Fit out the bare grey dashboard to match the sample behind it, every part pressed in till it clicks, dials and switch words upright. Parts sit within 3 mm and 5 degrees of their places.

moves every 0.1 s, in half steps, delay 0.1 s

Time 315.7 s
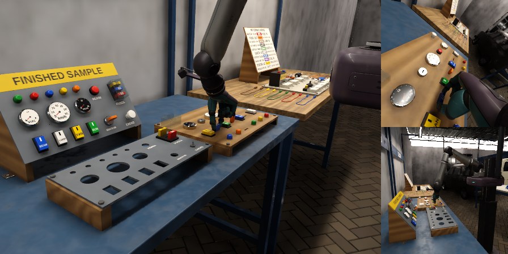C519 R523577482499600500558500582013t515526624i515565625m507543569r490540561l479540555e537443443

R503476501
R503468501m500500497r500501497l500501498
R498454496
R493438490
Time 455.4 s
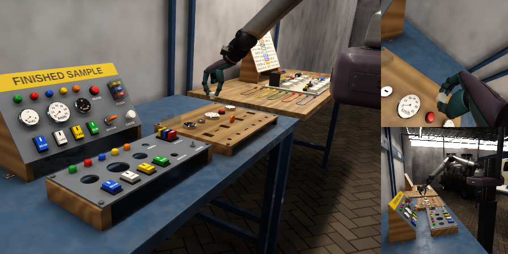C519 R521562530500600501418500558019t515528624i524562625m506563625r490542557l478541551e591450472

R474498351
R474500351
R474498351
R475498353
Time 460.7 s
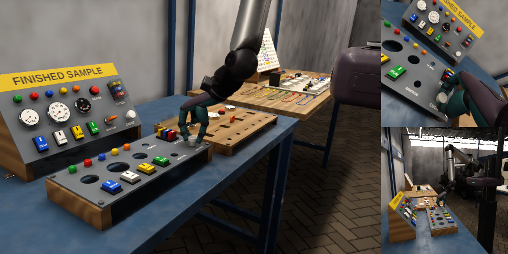C519 R502572438499600500418500558021t516526625i524563626m506563625r490543556l478541551e544437445

R503470501t500484499i501519499m500518500r500498504l500500503
R497460517t500487499i499518499r500499503l500499503
R491460537i499512499m500511500r500498507l501498506
R478468572t500498500i499503500r500499504l500499503
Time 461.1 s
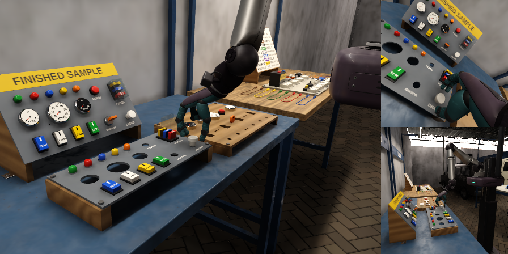C519 R502569438499600500418499558049t516514624i525578625m506578625r490542559l478541553e545434443

R467478601500498500500r500500504l500500503
R460488624r500500502l500500502
R457492634500498500500r500500502
R455496639r500500502l500500502
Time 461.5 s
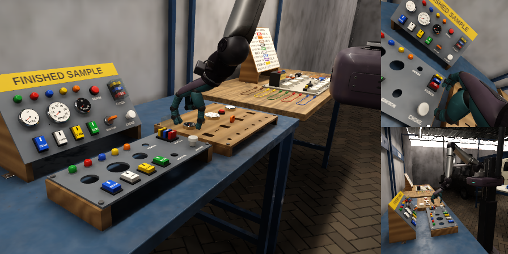C519 R496565454499600499418500557054t515512624i524582625m506581625r490541564l478540558e551431446

R456496641502498499500r500500502
R456500641r500499501l501500501
R457500638r500499501
R464506619500498500500
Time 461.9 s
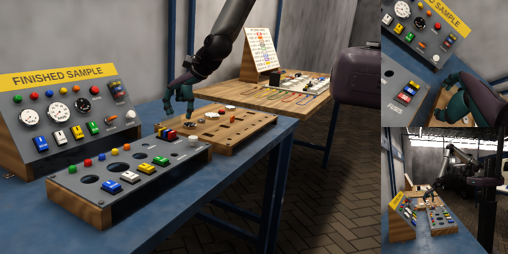C519 R489565476500600500417500556054t515512624i524581625m506581625r490541566l479540559e552436451

R470508597
R481510564
R489510538
hold
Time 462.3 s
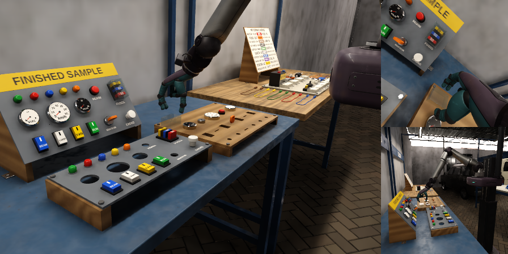C519 R485567491500600499417501556054t515512624i524581625m506581625r490540566l479540559e552441455

hold
hold
hold
hold
R502512499
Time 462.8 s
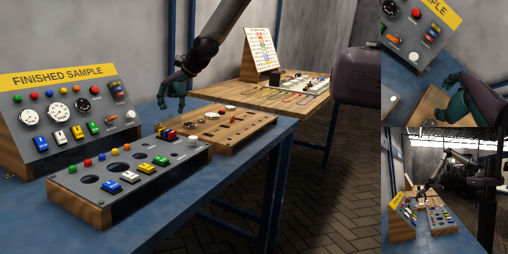C519 R484567492500600500417500556054t515512624i524581625m506581625r490540566l479540559e552442455

R502524499
R502538499
R499542498
R499536498
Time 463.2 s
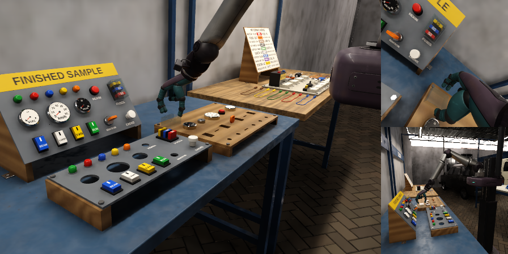C519 R484572492500600500417500556054t515512624i524581625m506581625r490540566l479540559e551446457

R501528497
hold
hold
hold
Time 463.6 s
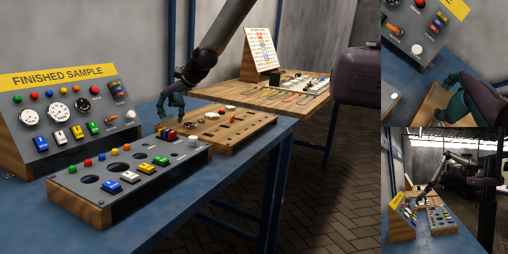C519 R484576492500600499417500556054t515512624i524581625m506581625r490540566l479540559e551449458

hold
Rt500505500i500495500m500495500
hold
Rt500505500i500495500
Rt499504500i500495500m500496500
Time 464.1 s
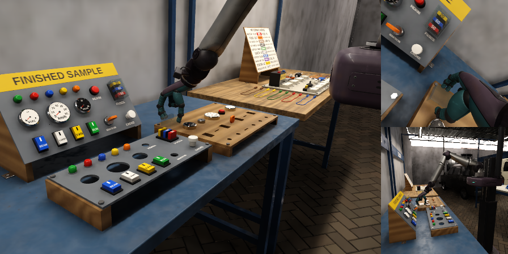C519 R484576492500600500417500556045t516517624i524577625m506576625r490540566l479540559e551449458

Rt499504500m500496500
Rt500504500i500496500m500496500
Rt501500500i500501500m500501500
Rt501515497i499494499m500494498r500500498l500500499
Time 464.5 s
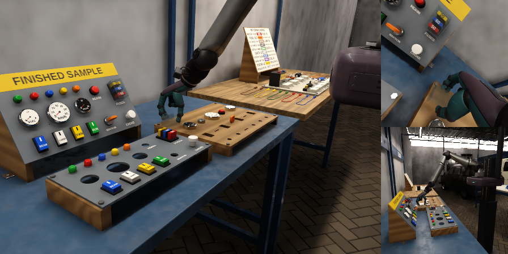C519 R484576492500600500417500556041t515518625i524574625m506574625r490540566l479540559e551449458

Rt502529492i499486497m499487496r500500497l500500497
Rt503538487i498480495m499481494
Rr500500497
R502494499t504538486i498479494m500480493r500500497l501500498
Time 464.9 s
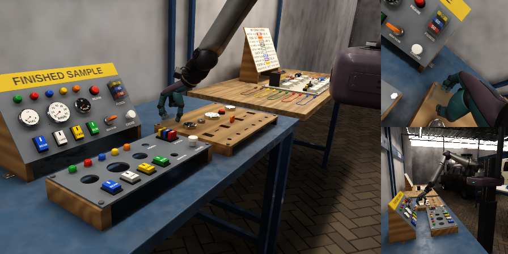C519 R484576492500600500417500556037t515521624i524573625m506573625r490540563l479540557e551449458

R502486499l501501498
R502472499501502502500r500500497l500501498
R503460497501506502500l500500498
R502450490500516500500r500501497l500500498
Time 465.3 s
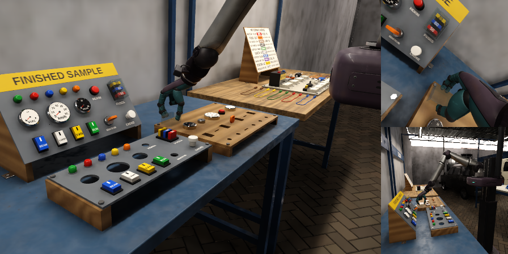C519 R484573492500600500417500556036t515521624i524572625m507573625r490540560l479540554e551447457

R502444486500530500500
R501446482499542498500r500501498l500501498
R501452478500548500500
R502458475502550499500r499501499
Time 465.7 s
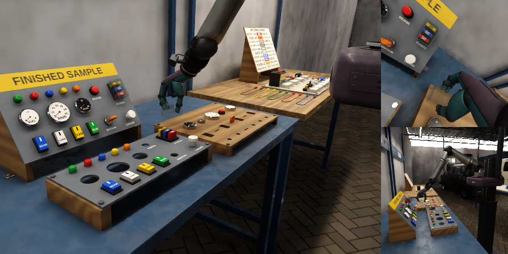C519 R484566490500600499427500568036t515521624i524572625m507573625r491541557l479541552e546440449

R503464472502550499500
R503468468502550499500
R502472466502552499500r500501499l500501499
R501476462500552500500
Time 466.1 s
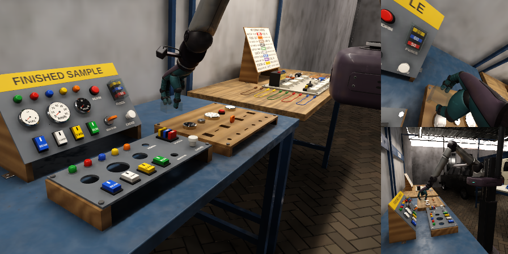C519 R485561485500600499450501587036t515521624i524572625m507573625r490542557l478542551e528435421

R500478461500552500500e402586274
R497478460503550501500e419612278
R496480458503550501500e439630293
R495482456503550501500e462634320
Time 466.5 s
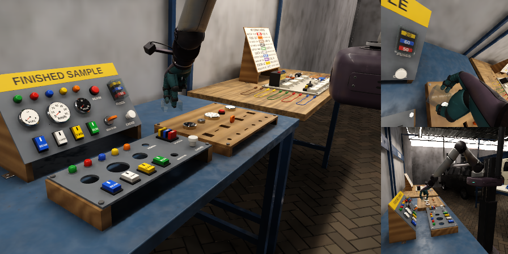C519 R485558479500600499475501597036t515521624i524572625m507573625r490542556l478542551e514449389

R498486457502550499500e481630351
R498490457502550499500
R501494458502550499500
R502496457502550499500
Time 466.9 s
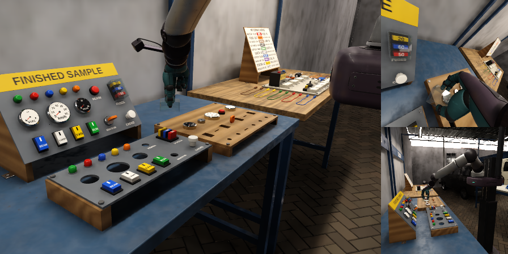C519 R484557472500600500502500600036t515521624i524572625m507573625r490542556l478542551e512467369

R502498457502550499500
R502498457500552500500
R502500457500552500500
R504498456500550500500
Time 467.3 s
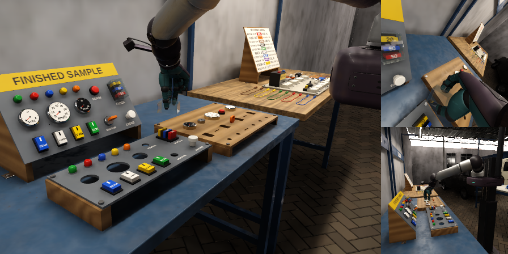C519 R484556466500600500525500597036t515521624i524572625m507573625r490542556l478542551e513475362

R503498454500550500500e504538480
R504498446500546500500e508534479
R502500436500540500500
R501506440500528500500
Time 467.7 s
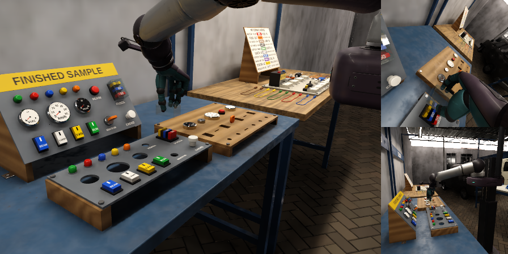C519 R484556457500600501552500585036t515521624i524572625m507573625r490542556l478542551e514482357

R503514453
R505520472t505538485m498481493r500501500
R504520485
hold
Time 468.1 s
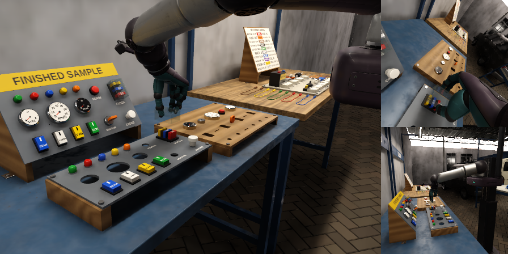C519 R484559451500600501558499582036t515521624i524572625m506573625r490543556l478542551e515484354

R502506499
hold
R503500501
hold
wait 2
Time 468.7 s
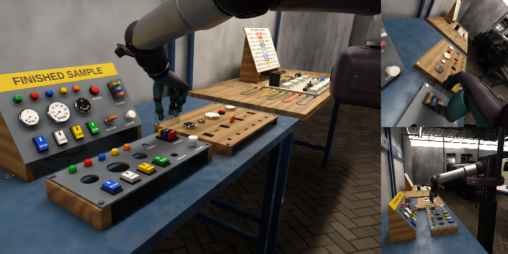C519 R484560451500600501558500582036t516521624i524573625m506573625r490543556l478542551e516484354

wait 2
R503510501498500501500
R503520503495498502500
R503530507488498503500
R504534509483500501500
R503536512481500502500
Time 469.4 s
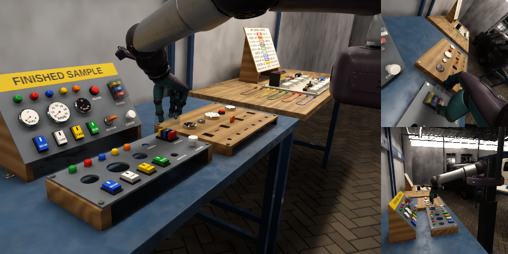C519 R484563451499600497557503582036t516521624i524573625m506573625r490543556l478542551e514484357

R503536512480500500500
R501532508
R502526504
R504516498
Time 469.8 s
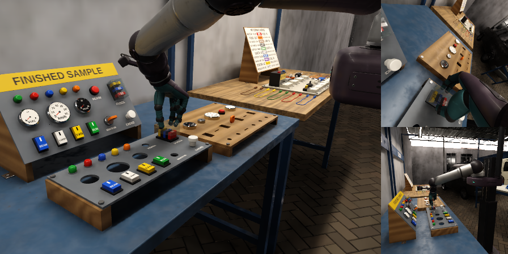C519 R484568452499599489557510582036t516521624i524573625m506573625r490543556l478542551e512483362

R504508494t503538486
R505502491501500502500
R505500491503500501500
R504502489512500501500e510522474
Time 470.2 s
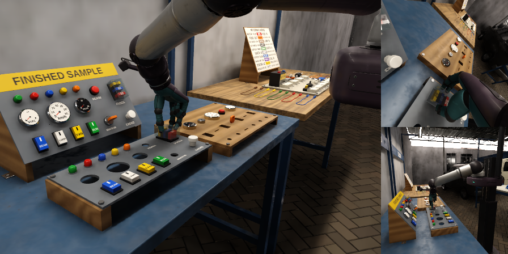C519 R484571452499599487557511581036t516521624i524573625m506573625r490543556l478542551e512484362

R503504488518500501500e515536465
R504504489520500500500
R503504492517500499500
R502502495511500500500
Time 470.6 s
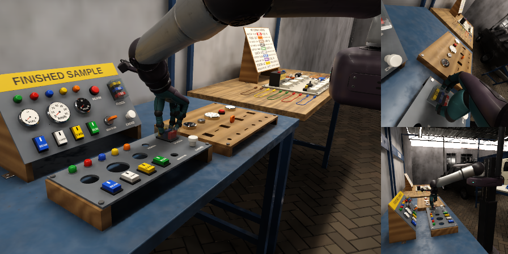C519 R484571451499600495557505582036t516521624i524573625m506573625r490543556l478542551e514488358

R502502499
hold
hold
hold
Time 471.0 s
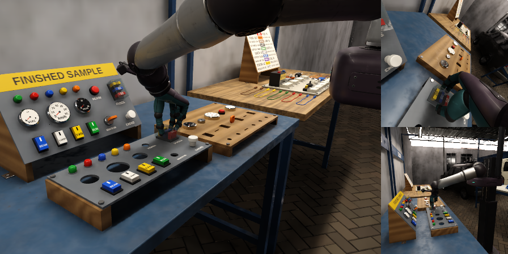C519 R484572451499600500557501582036t516521624i524573625m506573625r490543556l478542551e515490355

R502508499
R502514499
R502520499
R502524499
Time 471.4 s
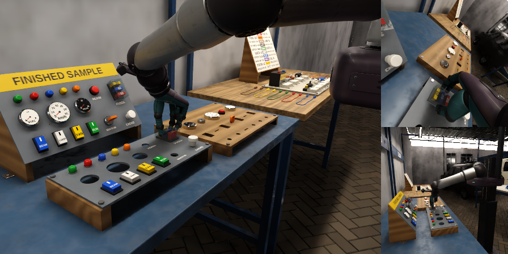C519 R484572451499600500557501582036t515521624i524573625m506573625r490543556l478542551e515490356

hold
R504522498
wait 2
R504512498t501520495i499490498m500490497
R504504498t499500500i500499500m500499500
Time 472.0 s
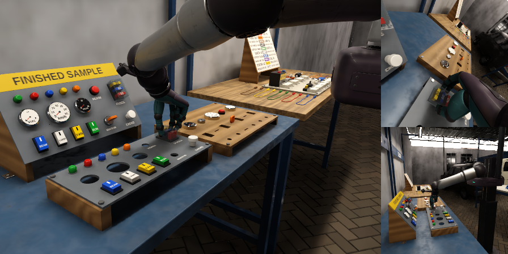C519 R484572451499600500557501582036t515521624i524573625m506573624r490543556l478542551e515491356

R504500498t500498500i500502500m500502500
R504498498t500496500i500504500m500504500
R504484498t500493500i500507500m500507500r500499502l500499501
R505466502i500507500m500507500r500500504l501497503
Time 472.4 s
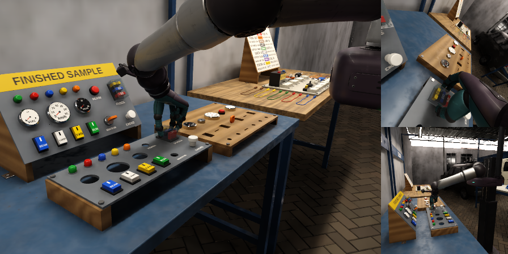C519 R484573451499600499557501582043t515518624i524576625m506576624r490543556l478542551e515490356

R510456513t500497500i500502500m500503501r500499505l500499504
R520458528500498500500t500501500i500499500m500499501r500499503l501498504e496482506
R535468557500488500500r500497504l500499506
R547480580500476500500r500499504
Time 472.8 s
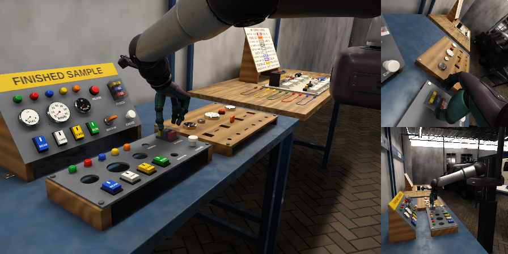C519 R485567453499600499557501582051t515514624i524580625m506580625r490542561l479540555e515487356

R554488590502464499500r500499504
R555494587502456499500
R553496583503452501500r500500502e484452547
R552496580503450501500l501500500e482438563
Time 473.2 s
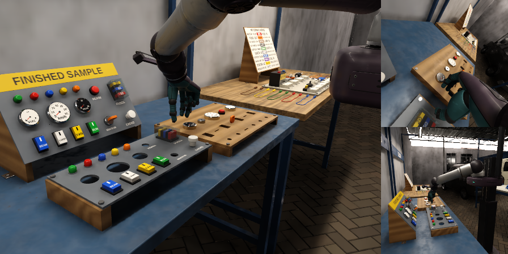C519 R493565467499600499537501593049t515515624i524579625m506579625r490540566l478539559e512481363

R550498581503448501500e484420580
R552498580502448499500
R552500580500448500500
R553500577500450500500
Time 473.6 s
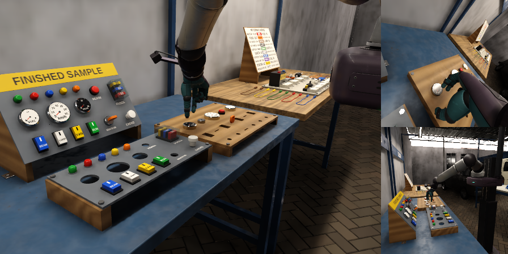C519 R501565480499600499510501599049t515515624i524579625m506579625r490540566l479539559e510466379

R547500571502456499500
R542496564502460499500
R536490560504462500500e632374741
R533488564503458501500
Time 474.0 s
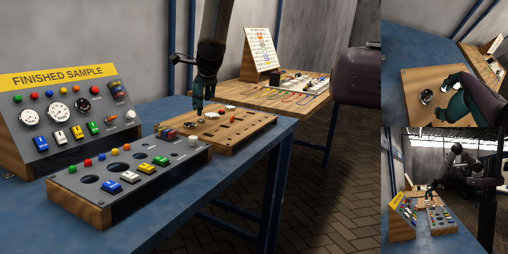C519 R508567489501600498490502600049t515515624i524579625m506579625r490540566l479539559e517446406

R535488572503452503500
R537490577502450504500
R541492580502448504500
R544494581500448504500
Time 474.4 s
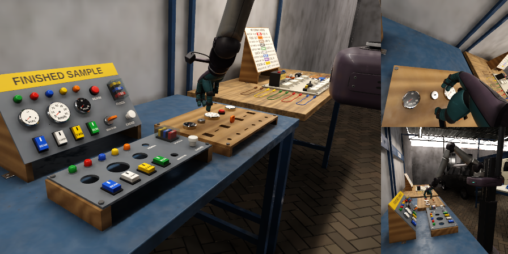C519 R514565501501600500463500593049t515515624i524579625m506579625r490540566l479539559e546434444

R547498580499448503500
R549500579499448503500
R551500578501448502500
R551504578500448500500
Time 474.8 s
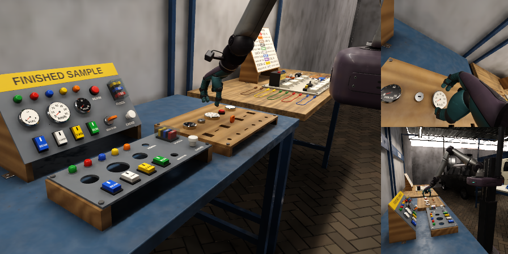C519 R520565513500600500439500579049t515515624i524579625m506579625r490540566l479539559e571437462

R554512581500450500500
R556532584500456500500
R556552584500466500500
R544568563498478501500
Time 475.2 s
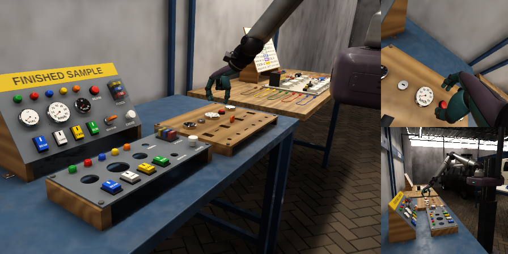C519 R528568526500600500421500562049t515515624i524579625m506579625r490540566l479539559e595450472

R528572538
R513560514
R504542500501498502500
hold
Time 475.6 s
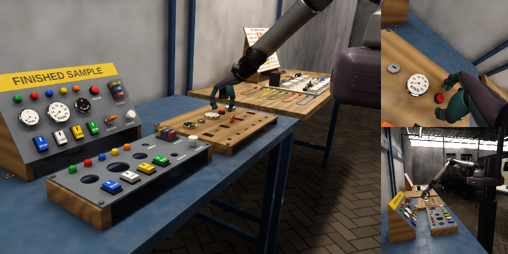C519 R531577531500600499418501558049t515515624i524579625m506579625r490540566l479539559e600462475

hold
hold
R501500497
hold
hold
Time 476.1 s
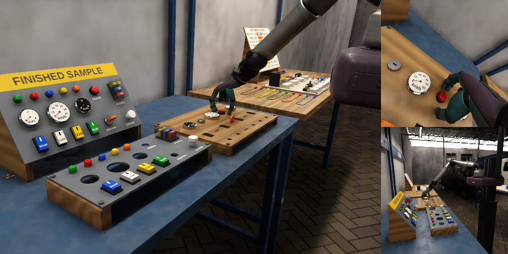C519 R532579531500600500418500557049t515515624i524579625m506579625r490540566l479539559e601465476

hold
Rm501500500
R500498496
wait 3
Rt500501500i500499500m500498500
Rt500505500i500495500m500495500
hold
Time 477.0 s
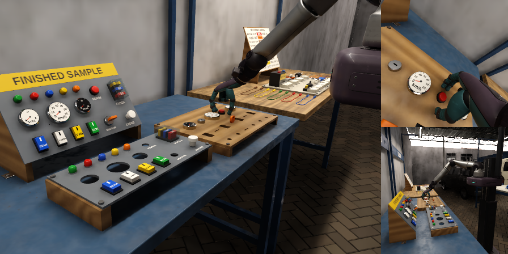C519 R532579531500600500418500557046t515516624i524578625m507577625r490540566l479539559e601465476

Rt500504500i500495500m500495500
Rt500504500i500496500m500495500
Ri500496500m500495500
Rt500503500i500496500m500495500
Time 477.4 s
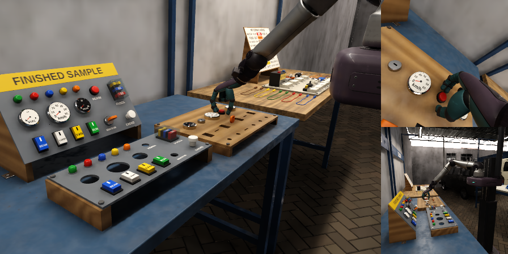C519 R532579531500600500418500557035t515521624i524572625m507571625r490540566l479539559e601465476

Rt500504500i500496500m500495500
Ri500496500m500495500
Rt500504500i500496500m500495500
Rt500504500i500496500m500494500
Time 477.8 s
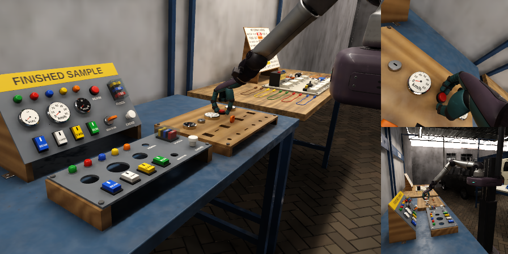C519 R532579531500600500418500557027t515524624i524568625m507566626r490540566l479539559e601465476

Rt500504500i500496500m500500499
Rt500501500i500496500
Ri499500500m499497499
Rt500506499i499498499m499494499r500500499
Rt500509498i499496499m499492499r500500497l500500497
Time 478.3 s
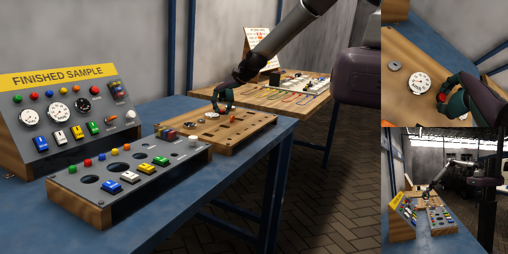C519 R531579531500600500418500557024t515526624i524565626m507565625r490540566l479539559e601465476

Rm500494498
R500496496t500509498i500495499m500494498r500500497l501500497
R500492496r500500497l501501498
R500486496t500510498m500493498l501501498
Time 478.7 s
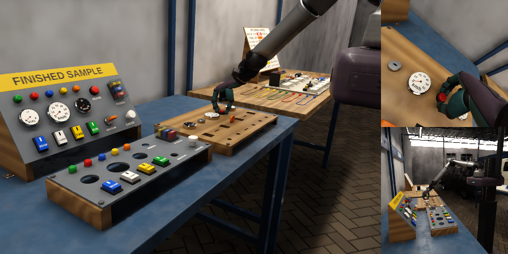C519 R531579531500600500418500557021t515528624i524564625m506563626r490540563l479539557e601464476

R501476497r500500497l500500498
R501466497t501511498i499494499m500493498r500500497l500500498
R501454497t501511497l500500498
R496438491r500501497l500501498
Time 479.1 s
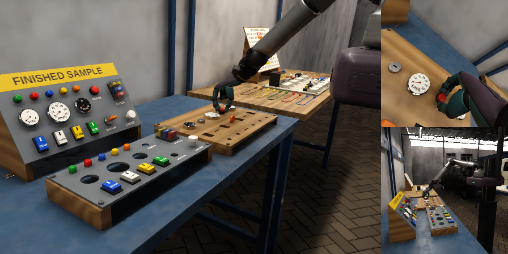C519 R532577531500600500418500557019t515528624i524563625m506562626r491540560l479540554e601462475

R489424481i499495498
R471420456t501512497l500501499
R453428425m500493497r499501499l500501499
R435446396
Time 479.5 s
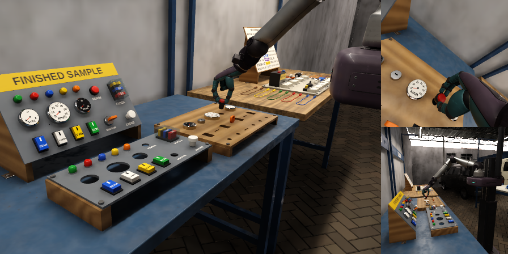C519 R529565528499600500418499558019t515528624i524563625m506562626r491541557l479541552e599449471

R423468379r499501499
R420484372t501513496r500501499
R419492370
R420496367
